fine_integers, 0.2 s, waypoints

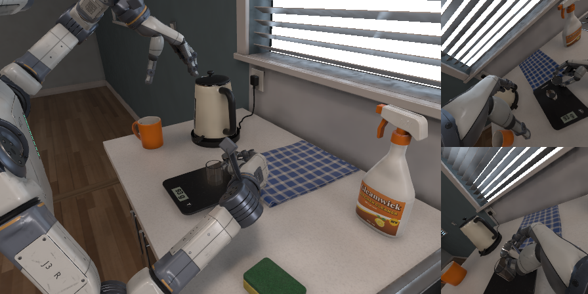R 502 -97 1020, 0 95 -31, 100 3 7, 28, tips 15 24 124, 23 69 125, 6 65 125, -10 42 56, -22 41 51. L 423 51 1213, 0 0 -100, -100 0 0, 96, tips 15 12 123, 21 -106 124, 4 -106 125, -13 -107 122, -28 -104 102. Camera 181 -632 1388, 42 78 -47, 87 -49 -4
50223,-9698,101962,-13918,-15084,-10863,2822,1469,2350,12425,2316,6859,12545,618,6486,12492,-1041,4191,5632,-2181,4113,5105,42329,5107,121312,22218,-22190,1,9600,1504,1197,12309,2110,-10564,12424,401,-10618,12530,-1254,-10689,12154,-2814,-10437,10222

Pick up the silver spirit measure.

50277,-9509,102112,-13945,-15146,-10855,1327,1774,4887,11678,2170,5471,12154,609,5423,12017,-1016,4172,5642,-2119,4066,5144,42323,5101,121314,22217,-22192,2,9600,1504,1197,12309,2110,-10565,12424,401,-10618,12530,-1254,-10689,12154,-2814,-10437,10222
